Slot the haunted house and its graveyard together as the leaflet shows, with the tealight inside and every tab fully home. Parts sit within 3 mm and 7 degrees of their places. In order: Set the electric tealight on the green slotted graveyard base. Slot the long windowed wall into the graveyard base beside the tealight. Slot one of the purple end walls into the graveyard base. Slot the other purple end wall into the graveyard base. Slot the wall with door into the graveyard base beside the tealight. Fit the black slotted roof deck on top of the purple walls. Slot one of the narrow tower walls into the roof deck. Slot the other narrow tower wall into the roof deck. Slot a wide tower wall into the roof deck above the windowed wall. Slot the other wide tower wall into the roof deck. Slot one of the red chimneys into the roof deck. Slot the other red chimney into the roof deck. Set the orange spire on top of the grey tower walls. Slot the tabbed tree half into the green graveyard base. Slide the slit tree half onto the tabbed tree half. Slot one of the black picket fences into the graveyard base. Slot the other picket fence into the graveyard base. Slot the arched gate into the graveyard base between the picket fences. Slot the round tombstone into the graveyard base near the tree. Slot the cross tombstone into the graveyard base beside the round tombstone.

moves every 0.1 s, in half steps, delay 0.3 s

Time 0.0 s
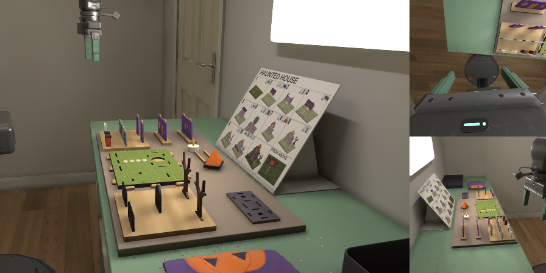C515 R401526594500600500547500412110e332420555

hold
B500497500
B499488500
B498476500
B498463500
B497453500
B496445500
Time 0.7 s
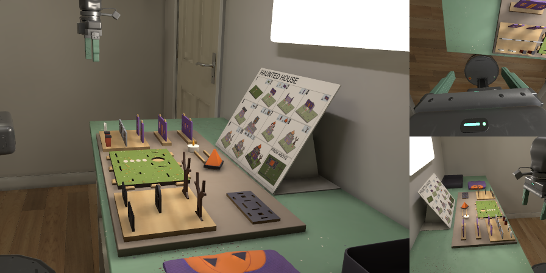C515 R402526592500600500547500412110e332420553

B496439500
B496435500
B496434500
R500500498 B496436500
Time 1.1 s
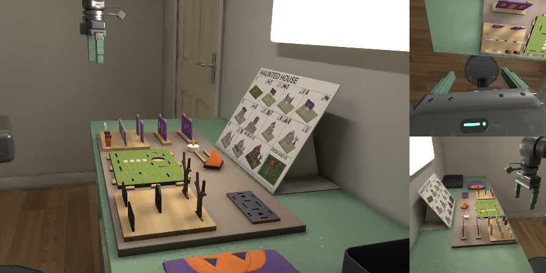C515 R410526572500600500547500412110e340420536

B496439500
B496444500
B497452500
B497462500
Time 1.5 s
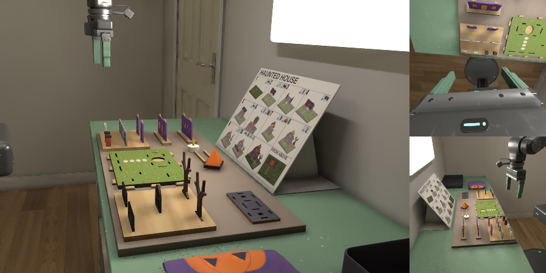C515 R422526547500600500547500412110e352420511

B498473500
B499484501
hold
hold
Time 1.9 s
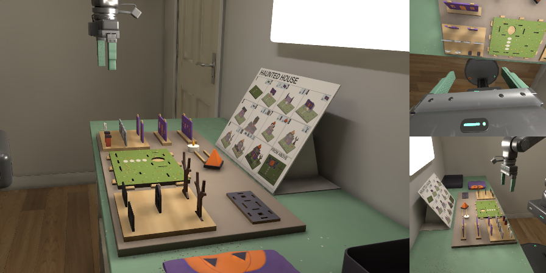C515 R430526529500600500547500412110e360420491

hold
hold
hold
hold
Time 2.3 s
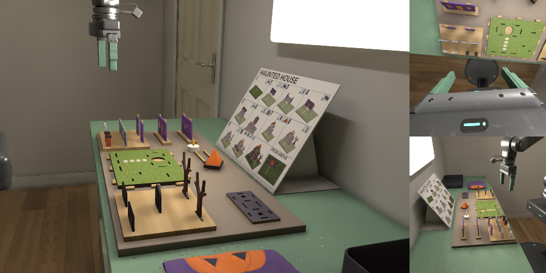C515 R430526527500600500547500412110e362420488

hold
R512510499500510500460
R527520502500522500460
R552530504500540500460
R571534506500556500500
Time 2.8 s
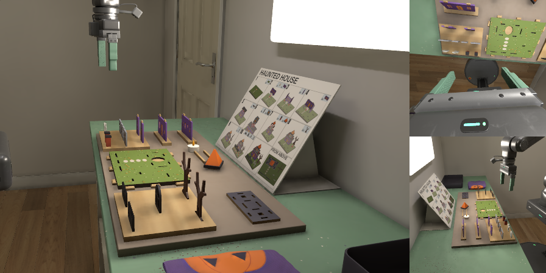C515 R431526527500600500547500412110e362420488

R588542507500570500463
R596546509500578498500
R600548508500580498500
R600550508500580498500
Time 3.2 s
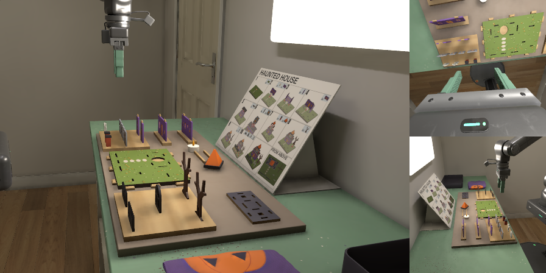C515 R441532528500600500521500402070e372422494

R600552508502580498500
R600552508502580498500
R600552508500580500500
R596554507500578500500
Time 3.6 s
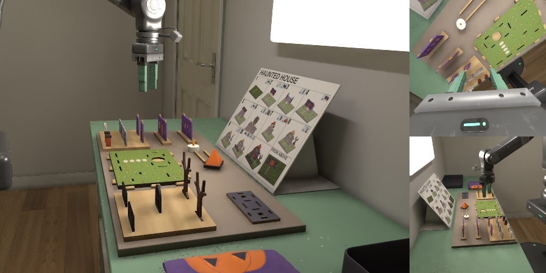C515 R462542529499600499463499407050e391430504

R579554507500566498500
R563552504502552498500
R540548503502534498500
R523546501500518498500
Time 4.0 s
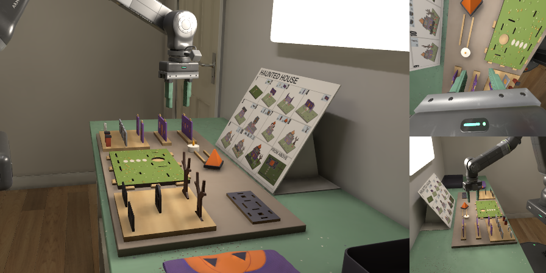C515 R484554531499600500418499443050e410443510

R508542500500508498500
R500540500
R498534500
R498528500
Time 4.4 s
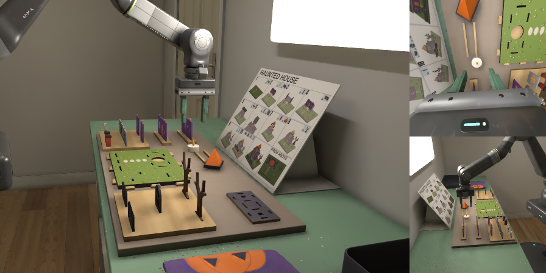C515 R494565532500600500405500468050e420453513

R498518500
R498510498
hold
hold
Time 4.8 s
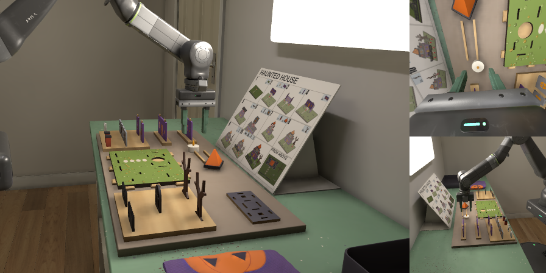C515 R494573532500600500405500469050e423457514

hold
hold
hold
R496498501
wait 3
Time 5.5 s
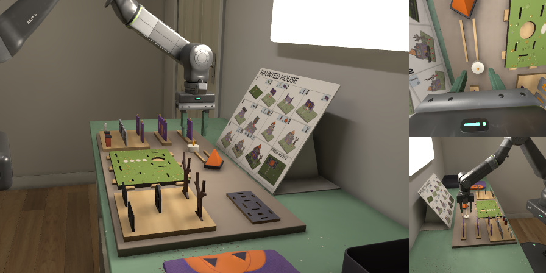C515 R494575532500600500405500469050e424457515

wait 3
R500504500
R500512500
R498526500
R498538498
R498538500
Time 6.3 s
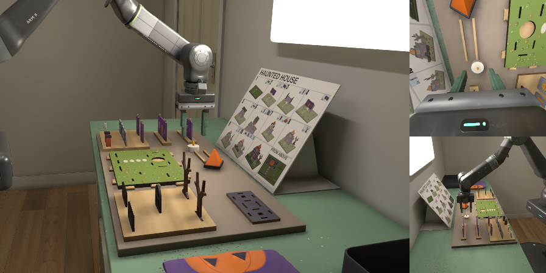C515 R494575532500600500405500469050e424457515

R498532500
R498518500
R500508498
R500502498
